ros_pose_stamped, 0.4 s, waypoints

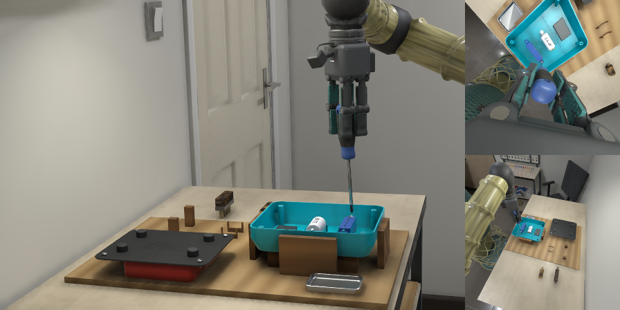R 540 -2 1103, 0 1 -100, 55 -84 -1, 31. Base. Camera 394 1362 1339, 25 -95 -20, -97 -25 -4
pose: {position: {x: 0.5402, y: -0.0021, z: 1.1025}, orientation: {x: -0.959, y: -0.284, z: 0.001, w: 0.004}}
gripper: {position: 0.0307}
base: {forward: 0.0000, left: 0.0000, turn_left: 0.000}

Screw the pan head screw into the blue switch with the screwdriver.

pose: {position: {x: 0.5407, y: -0.0025, z: 1.0919}, orientation: {x: -0.961, y: -0.278, z: 0.000, w: 0.005}}
gripper: {position: 0.0003}
base: {forward: -0.0001, left: 0.0001, turn_left: 0.000}
